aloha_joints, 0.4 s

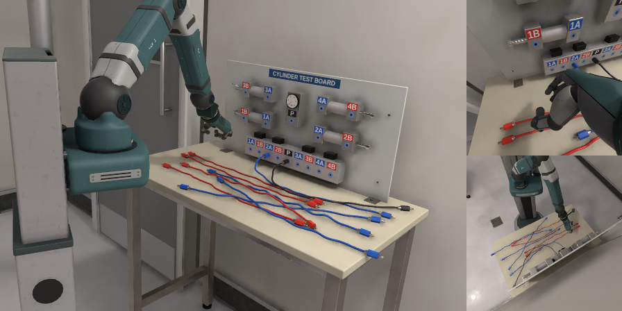R joints -39 40 110 -12 70, 516 414 959, -6 68 -73, 94 -21 -27, 21, tips 17 22 106, 17 72 108, 6 44 74. Torso joints 705. Base. Camera -114 -1030 1396, 42 85 -31, 90 -43 5
[-0.677, 0.707, 1.919, -0.218, 1.230, 0.22, 0.017, 0.022, 0.106, 0.017, 0.072, 0.108, 0.006, 0.044, 0.074, 0.705, 0.000, 0.000, 0.000]

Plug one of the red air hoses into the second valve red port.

[-0.758, 0.777, 1.886, -0.336, 1.000, 0.22, 0.017, 0.022, 0.106, 0.016, 0.072, 0.108, 0.006, 0.044, 0.074, 0.705, 0.000, 0.000, 0.000]
